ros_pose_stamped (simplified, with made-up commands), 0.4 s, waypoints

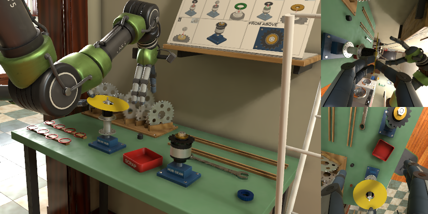R 583 12 200, 0 0 -100, -79 -61 0, 126, tips 0 -75 146, 12 74 147, -12 74 147. L 485 192 157, 55 -80 -24, 13 -19 97, 0, tips 0 8 144, 12 -6 146, -12 -6 146. Base. Camera 50 -757 435, 58 76 -28, 80 -60 5
right_pose: {position: {x: 0.5835, y: 0.0121, z: 0.2003}, orientation: {x: 0.898, y: -0.439, z: -0.001, w: 0.001}}
right_gripper: {position: 0.1261}
right_thumb: {thumb_x: 0.0000, thumb_y: -0.0749, thumb_z: 0.1456}
right_index: {index_x: 0.0115, index_y: 0.0737, index_z: 0.1467}
right_middle: {middle_x: -0.0115, middle_y: 0.0737, middle_z: 0.1467}
left_pose: {position: {x: 0.4847, y: 0.1924, z: 0.1571}, orientation: {x: 0.750, y: 0.233, z: 0.185, w: 0.590}}
left_gripper: {position: 0.0000}
left_thumb: {thumb_x: 0.0000, thumb_y: 0.0081, thumb_z: 0.1443}
left_index: {index_x: 0.0115, index_y: -0.0057, index_z: 0.1461}
left_middle: {middle_x: -0.0115, middle_y: -0.0056, middle_z: 0.1458}
base: {forward: 0.0000, left: 0.0000, turn_left: 0.000}

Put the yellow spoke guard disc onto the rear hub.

right_pose: {position: {x: 0.5831, y: 0.0120, z: 0.2005}, orientation: {x: 0.898, y: -0.439, z: -0.001, w: 0.001}}
right_index: {index_x: 0.0115, index_y: 0.0736, index_z: 0.1468}
right_middle: {middle_x: -0.0115, middle_y: 0.0736, middle_z: 0.1468}
left_pose: {position: {x: 0.4832, y: 0.1942, z: 0.1525}, orientation: {x: 0.748, y: 0.234, z: 0.184, w: 0.593}}
left_thumb: {thumb_x: 0.0000, thumb_y: -0.0029, thumb_z: 0.1392}
left_index: {index_x: 0.0115, index_y: 0.0028, index_z: 0.1425}
left_middle: {middle_x: -0.0115, middle_y: 0.0023, middle_z: 0.1421}
base: {forward: 0.0001, left: 0.0001, turn_left: 0.000}
